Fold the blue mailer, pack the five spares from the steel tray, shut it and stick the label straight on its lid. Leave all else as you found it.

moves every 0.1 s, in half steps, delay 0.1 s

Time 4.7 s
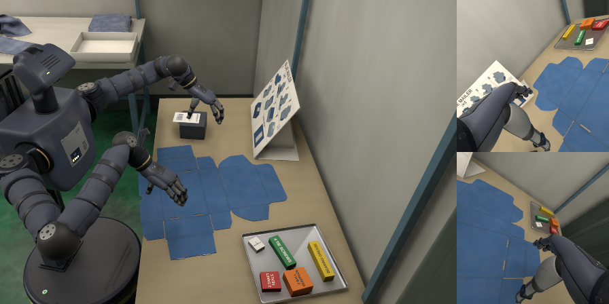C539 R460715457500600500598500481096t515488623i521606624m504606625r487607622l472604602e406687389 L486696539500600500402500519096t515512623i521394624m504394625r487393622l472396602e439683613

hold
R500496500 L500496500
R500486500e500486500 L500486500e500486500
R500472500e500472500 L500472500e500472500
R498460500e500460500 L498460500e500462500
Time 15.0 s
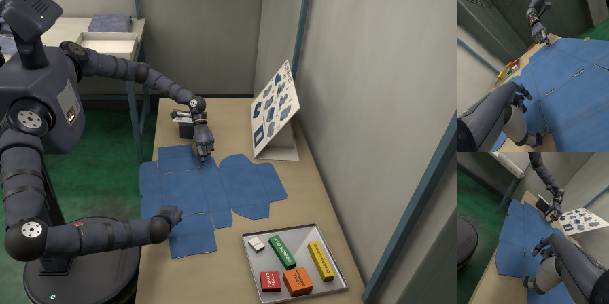C539 R460746451503597524509476597027t516518623i516575621m506545563r490543556l478542551e396676380 L483747540506597477476524594045t513495620i515413621m506457574r490459566l479461560e413694620

R480504502 L530504485t501498500
R480504504 L530504485t501498500
R478502503 L530504485t500497500
R482502504 L524502487
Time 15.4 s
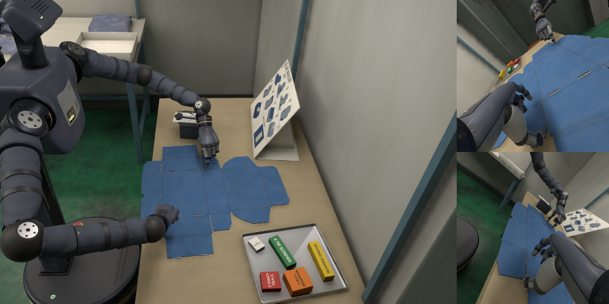C539 R456746451503597524509476597027t514517623i516575621m506545563r490543556l478542551e394675379 L488747537506597477476524594045t514495620i515413621m506457574r490459566l479461560e418695615

R490502502 L512502492t499497499
R496504502
hold
Lt500498500
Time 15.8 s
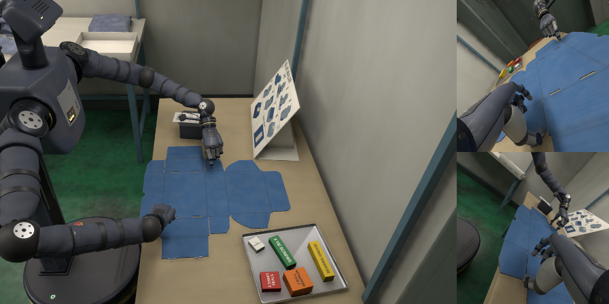C539 R454746451503597524509476597028t514517623i516575621m506545563r490543556l478542551e392674379 L491747536506597477476524594043t513493620i515413621m506457574r490459566l479461560e420695612

Lt500498500
R496494498t503509499i501494499 L502490500t502499499i500505492
R490472492t504521496i502483496m500500501r500500501l500500501 L508468506t502500499
R492454482t503524494i502480494 L500450516500502500500i500504493
R499452470498496500500m500501500r500500499l501500500 L467450529502504500500i501504493
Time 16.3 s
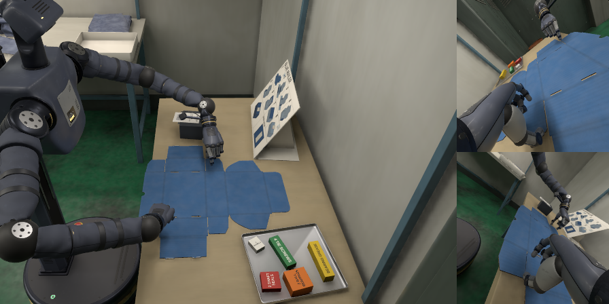C539 R453744451503597524509476597015t516526622i517567620m506545563r490543556l478542551e391673378 L492744537506597476476524594040t514492619i515418615m506457574r490459566l479461560e420694612

R507466460496492500500t501506497i501496497m500500499r500500499l500500499 L437468539502506500500t500496499i500502500l500500499
R515486454496490502500t497475499i499516492m500499511r500497509l501498508 L419488542504510500500t501486497i501508499m500500498r500500498l500500498e449482563
R519500450496490502500t500477491i498523493m500497509 L413500544504512502500t500496493i500501497m500500501r500501500l500501500e445482561
R519504450496490500500t499481489i498519494m500499508 L411504544504512502500t500499492m500500501l500500501
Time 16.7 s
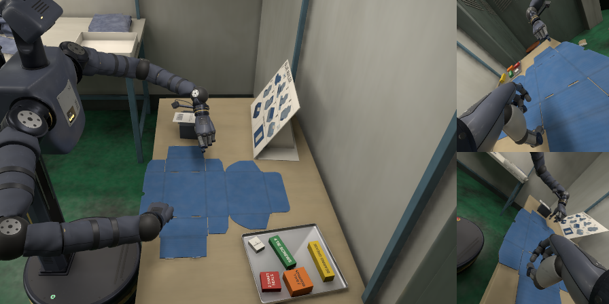C539 R454737443502598522505478597001t517536618i518559613m506544566r490541558l478541553e389670377 L481737544505597478481522596033t515487617i515423612m506457574r490459566l479461559e413690623

R517504450496488500500t498492493m500501503 L409504544504510502500t501502492i500497498m500500501
R517504450496488500500t497497497m500501502 L407504546504510502500t500498499i500502499
R517504454496490500500t500499499 L413504542504510502500t500493503i501509498m500500497r500499498l501500498
R515502460496492500500 L427504534502510502500t500499498i500499500m500500499r500499500l501500500
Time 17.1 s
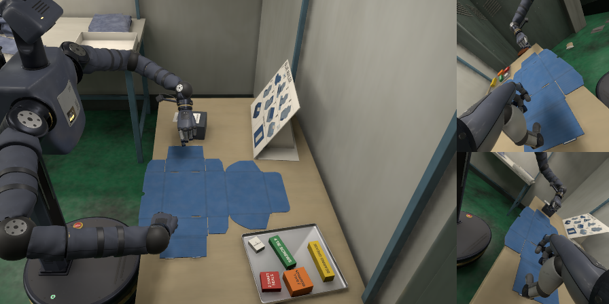C539 R458738432500598520497480598029t515516608i516578607m506544574r490540566l479540560e391671378 L461738554503598481488519597030t516485609i516423607m506457574r490460566l478461560e399686635

R511502472496494500500 L451502525502508502500t501501496m500500501
L478502511l500500501
Lm500500501
hold
